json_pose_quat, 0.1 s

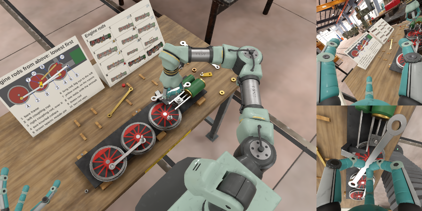R 475 -316 151, -5 1 -100, -96 29 5, 7, tips 0 -19 132, 5 5 132, -6 5 132. L 459 307 318, 68 -73 -7, -74 -68 -1, 142, tips 0 82 147, 71 -41 147, -71 -41 147. Base. Camera 38 169 1071, 39 -37 -84, -69 -73 0
{"right": {"position": [0.475, -0.316, 0.151], "rotation": [0.019, 0.596, -0.803, -0.018], "gripper": 0.007, "thumb": [0.000, -0.019, 0.132], "index": [0.005, 0.005, 0.132], "middle": [-0.006, 0.005, 0.132]}, "left": {"position": [0.459, 0.307, 0.318], "rotation": [0.269, 0.668, -0.299, 0.627], "gripper": 0.142, "thumb": [0.000, 0.082, 0.147], "index": [0.071, -0.041, 0.147], "middle": [-0.071, -0.041, 0.147]}, "base": [0.000, 0.000, 0.000]}

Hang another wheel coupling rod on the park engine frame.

{"right": {"position": [0.463, -0.283, 0.150], "rotation": [0.015, 0.627, -0.779, -0.014], "gripper": 0.000, "thumb": [0.000, -0.005, 0.123], "index": [-0.011, -0.007, 0.114], "middle": [0.006, -0.007, 0.121]}, "left": {"rotation": [0.269, 0.668, -0.299, 0.626]}}
